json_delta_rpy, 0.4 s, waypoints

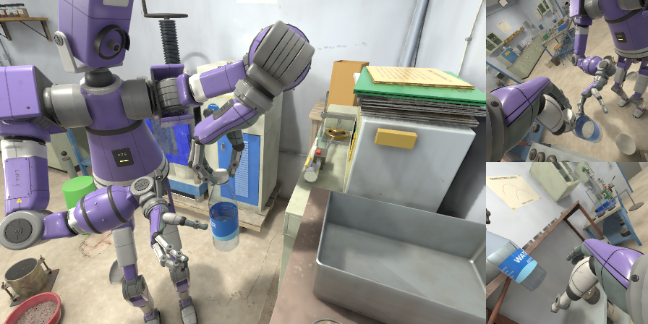R 433 149 7, 60 77 -23, 79 -61 0, 89, tips 15 -5 125, 21 99 126, 4 99 125, -12 99 122. L 475 213 209, 1 1 -100, 22 98 1, 22, tips 14 -27 124, 21 -63 125, 5 -66 125, -13 -60 121. Camera 843 115 442, -81 32 -49, 37 93 -1

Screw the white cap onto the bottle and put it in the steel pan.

{"right": {"position": {"x": -8.0, "y": -9.8, "z": -2.0}, "rotation": {"roll": 0.1, "pitch": 0.0, "yaw": 0.0}, "thumb": {"thumb_x": 0.1, "thumb_y": 0.0, "thumb_z": 0.0}, "index": {"index_x": -0.1, "index_y": -0.1, "index_z": 0.0}, "middle": {"middle_x": 0.0, "middle_y": 0.2, "middle_z": 0.0}, "ring": {"ring_x": 0.0, "ring_y": 0.2, "ring_z": 0.0}}, "left": {"position": {"x": 9.4, "y": 12.8, "z": 93.1}, "rotation": {"roll": -2.0, "pitch": -3.0, "yaw": 35.6}, "grip": 0.07, "thumb": {"thumb_x": 2.9, "thumb_y": -25.8, "thumb_z": -9.0}, "index": {"index_x": -0.6, "index_y": 12.9, "index_z": -3.9}, "middle": {"middle_x": 0.0, "middle_y": 11.9, "middle_z": -4.9}}}
